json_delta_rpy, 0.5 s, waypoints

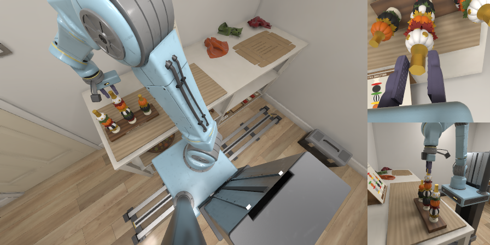R 470 207 283, 0 0 -100, 8 100 0, 27. Camera -8 147 700, 37 -27 -89, -58 -81 0

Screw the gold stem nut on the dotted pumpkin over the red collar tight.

{"arm": {"position": {"x": -11.5, "y": -5.7, "z": -0.2}, "rotation": {"roll": 0.1, "pitch": 0.1, "yaw": 61.0}}}
